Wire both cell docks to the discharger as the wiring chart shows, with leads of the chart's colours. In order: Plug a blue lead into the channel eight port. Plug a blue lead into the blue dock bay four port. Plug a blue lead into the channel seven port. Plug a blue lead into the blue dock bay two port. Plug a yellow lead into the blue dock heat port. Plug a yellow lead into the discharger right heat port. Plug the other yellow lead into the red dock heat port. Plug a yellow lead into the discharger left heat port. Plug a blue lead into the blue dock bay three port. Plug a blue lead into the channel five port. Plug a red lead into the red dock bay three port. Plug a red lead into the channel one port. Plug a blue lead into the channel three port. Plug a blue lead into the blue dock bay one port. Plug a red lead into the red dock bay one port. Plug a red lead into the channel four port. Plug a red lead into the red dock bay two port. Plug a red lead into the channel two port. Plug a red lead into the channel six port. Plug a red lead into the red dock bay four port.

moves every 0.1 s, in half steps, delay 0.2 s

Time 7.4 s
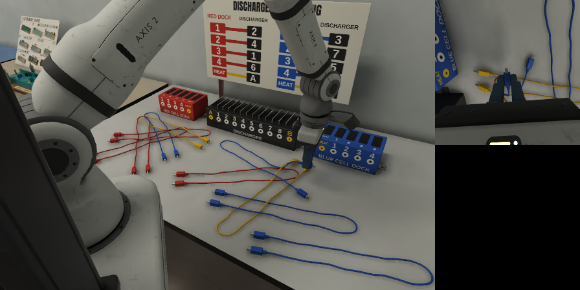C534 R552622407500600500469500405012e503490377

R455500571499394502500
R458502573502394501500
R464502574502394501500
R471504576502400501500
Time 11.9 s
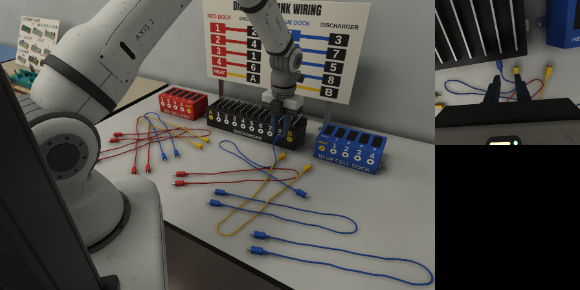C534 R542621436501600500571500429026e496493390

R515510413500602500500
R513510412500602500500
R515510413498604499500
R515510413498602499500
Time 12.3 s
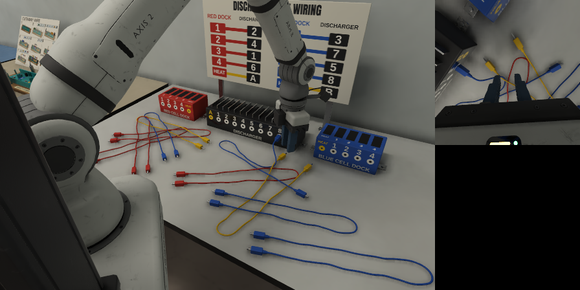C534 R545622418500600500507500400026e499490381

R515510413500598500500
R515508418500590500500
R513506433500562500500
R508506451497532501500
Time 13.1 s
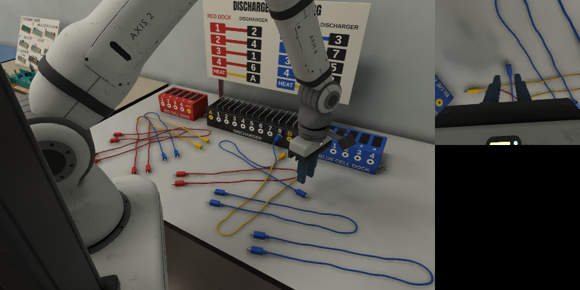C534 R550625392500600500425500434026e505488369

R497514501500496500500
R493530500500494500500
R493548500500492500500
R495556501500492500500
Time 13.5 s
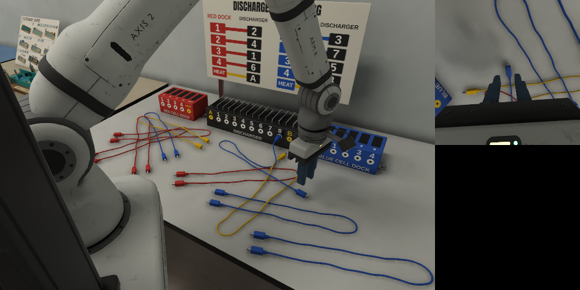C534 R549628392500600500426500432026e506489370

R497550501
R500536500
R500518500
hold
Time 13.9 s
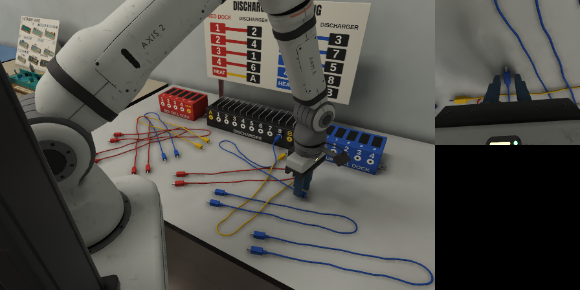C534 R548638392500600499429499430026e510496373

hold
R500498500501498498474
hold
R500500500500500500500
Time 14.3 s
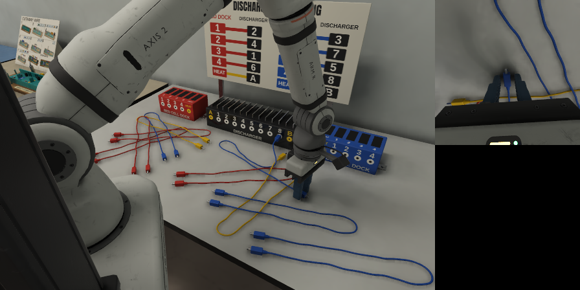C534 R548639392500600500429500429026e510496373

R500500500
hold
hold
hold
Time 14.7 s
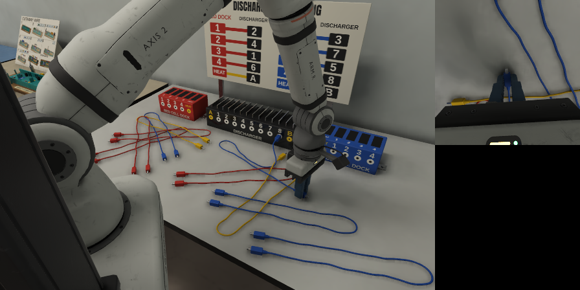C534 R548639392500600500429500429012e510496373

hold
R504480500
R512458503500496500500
R525434506500474500500
R536428510500448500500
R554436514500420500500
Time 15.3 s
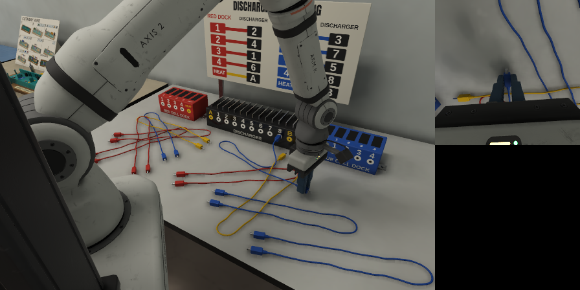C534 R551632392500600500434500425012e508492371

R568454515502404501500
R578476517499396502500
R584490520500394500500
R585498521500394500500
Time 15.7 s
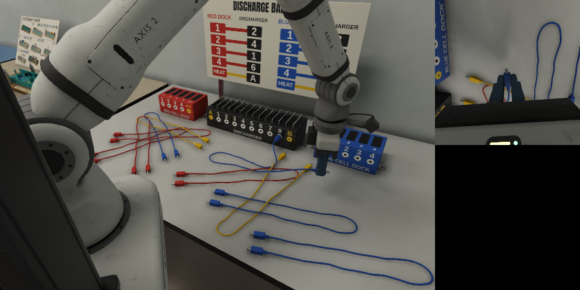C534 R566621396500600500500500400012e508492369

R586500520500394500500
R588502521501396498500
R585504521501402498500
R581516521501430498500
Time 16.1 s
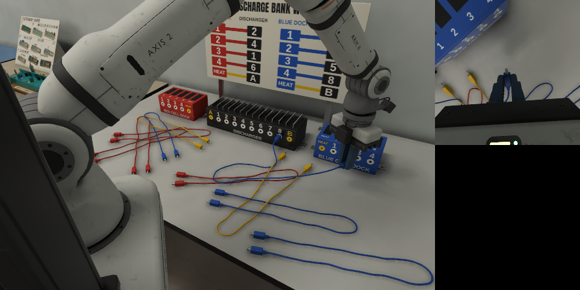C534 R581622400500600500560500420012e516503371

R572526520500460500500
R550534518500484500500
R526534516
R506522509
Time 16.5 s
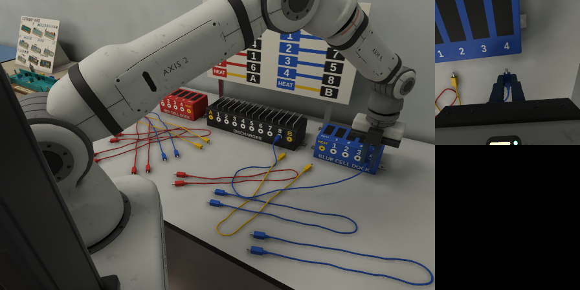C534 R595626404499600499584500445012e523518373

hold
hold
hold
hold
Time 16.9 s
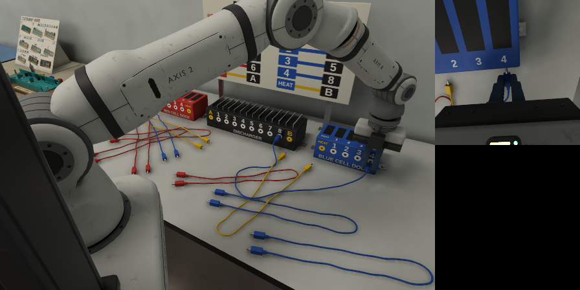C534 R596629405500600500584500445012e523521373

R502504504
R503508507500498500500
R505508508
R505502508
R508500510
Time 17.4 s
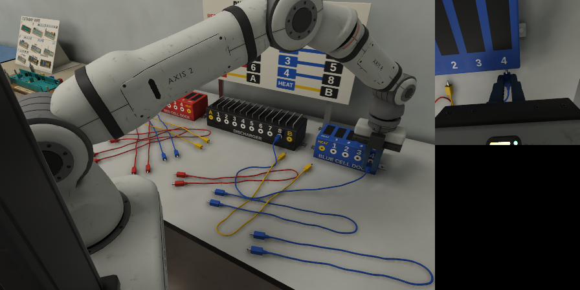C534 R597630406500600500584500446012e524523374

R509500512
R508500514
R511498516
R512498519
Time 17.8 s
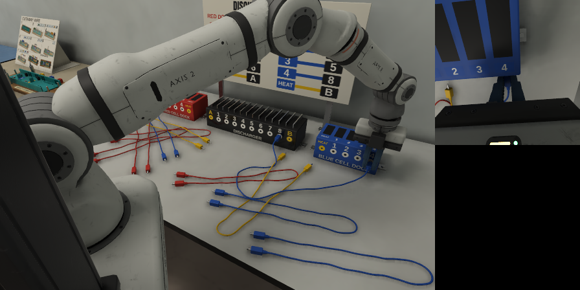C534 R598630408499600499584500446012e524526375

R512498519
hold
hold
R502498504
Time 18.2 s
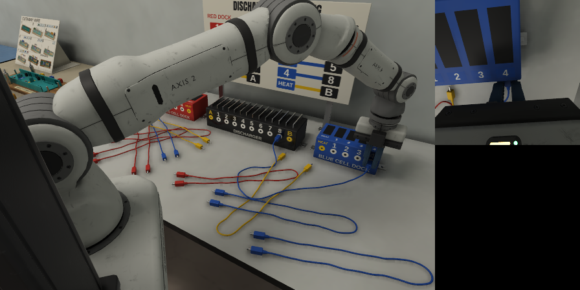C534 R599630409499600499584500446012e525528376

R498498499
R498498496
hold
hold
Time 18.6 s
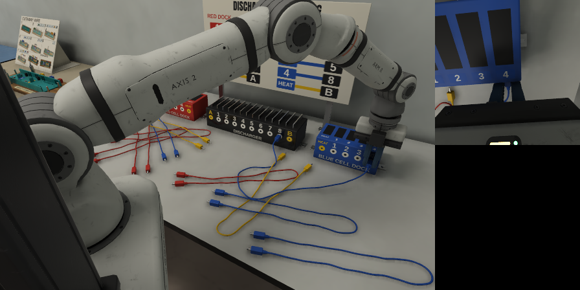C534 R599630409500600500584500446012e524527375

R498498496500500500514
hold
hold
hold
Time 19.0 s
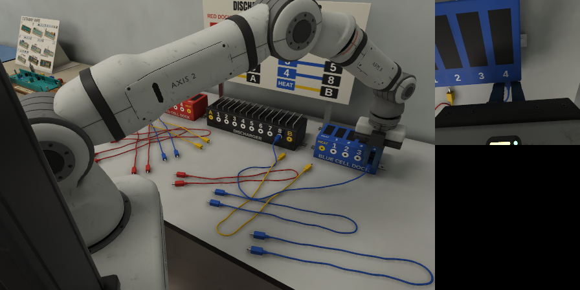C534 R599630409501600500584500446012e524526375

hold
hold
R500496500
R498478496
R491458492
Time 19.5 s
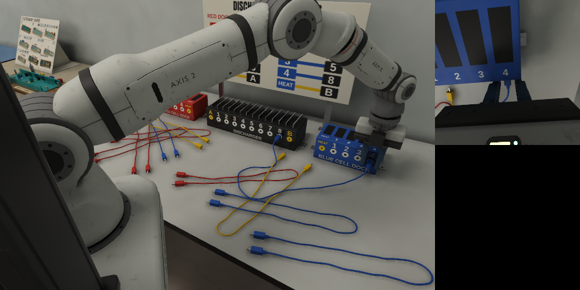C534 R599630409500600500584500446026e524526375

R469448486500496500500
R442454484500490500500
R414474483500476500500
R394492482499458502500
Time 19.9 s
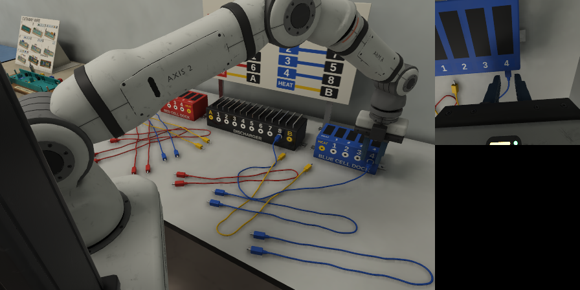C534 R595623407500600500585500448026e520513373

R383506481499444502500
R380508481499436502500
R380508481500432500500
R380506481500432500500
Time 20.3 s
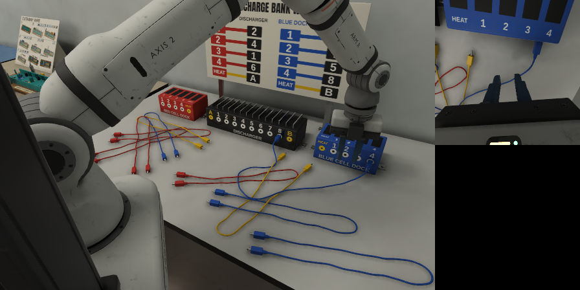C534 R574621403501600500597499476026e511497373

R380506481499432502500
R380508481499432502500
R382508482499432502500
R380508481499432502500
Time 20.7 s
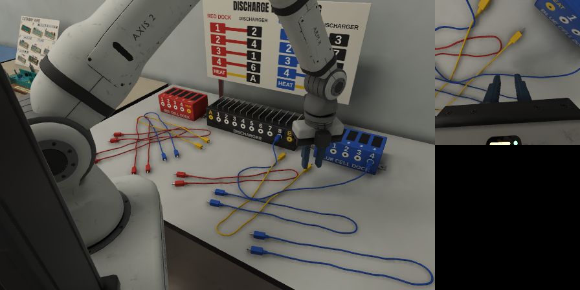C534 R546622399501600500596499530026e501486373

R380506481499432502500
R381508480501432503500
R383508481502432501500
R382508482500432500500
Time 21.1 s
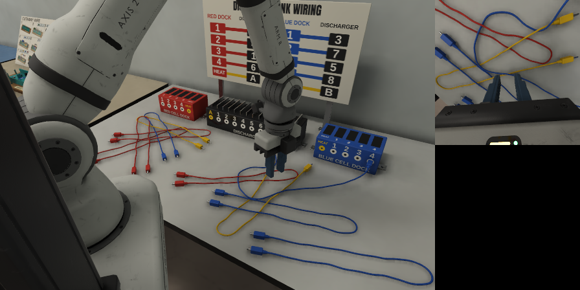C534 R525624396501600500575500566026e492479374

R384506483499442502500
R391506483499454502500
R413506485500472500500
R438504491500486500500
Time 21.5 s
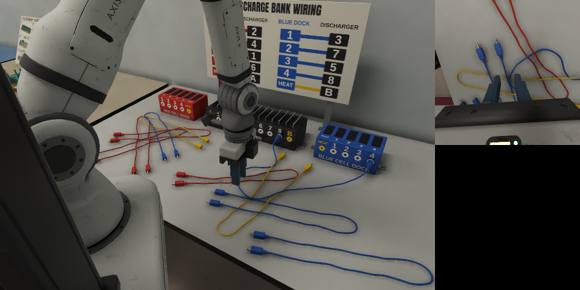C534 R501625392500600500540500592026e483475378

R468502495
hold
hold
R500500500
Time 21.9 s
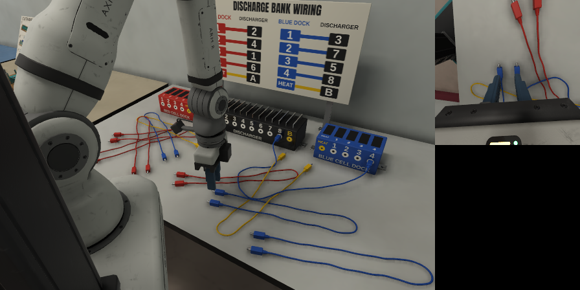C534 R490625390501600500530500595026e480474380

hold
B497500500
B490500500
B485500500
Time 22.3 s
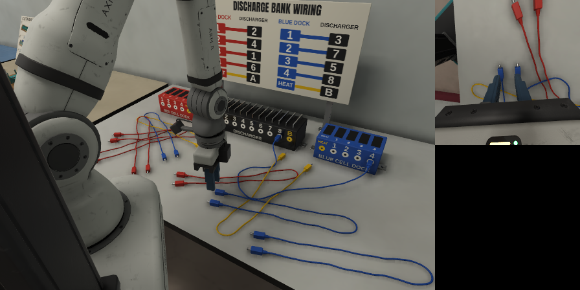C534 R490625390500600500531500595026e480474380

B487500500
hold
hold
hold
